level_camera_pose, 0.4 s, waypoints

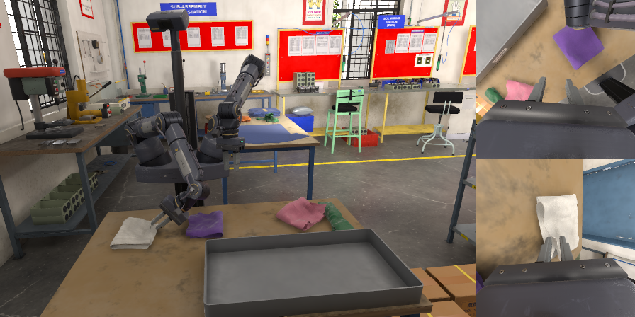R -332 610 1049, -78 63 1, -63 -78 1, 16. L -37 418 1141, 1 99 -14, -77 10 63, 40. Base. Camera 665, -1 32 95, 100 3 0
R417653512422563501437422501016 L491604535501599486423510563040 B500500500

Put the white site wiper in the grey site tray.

R419652512422563501437422501016
